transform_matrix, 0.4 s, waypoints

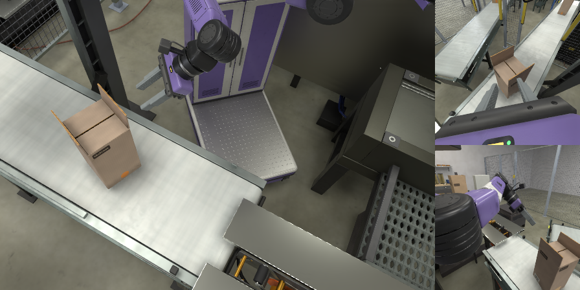R 406 -538 446, -13 -69 -71, -99 1 17, 50. Camera 937 -554 1158, -43 20 -88, 29 96 8
matrix: 0.108 -0.986 -0.129 0.406 -0.725 0.011 -0.688 -0.538 0.680 0.168 -0.714 0.446; gripper: 0.050

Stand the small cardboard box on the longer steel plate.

matrix: -0.130 -0.940 -0.316 0.392 -0.690 0.314 -0.652 -0.562 0.712 0.133 -0.689 0.434
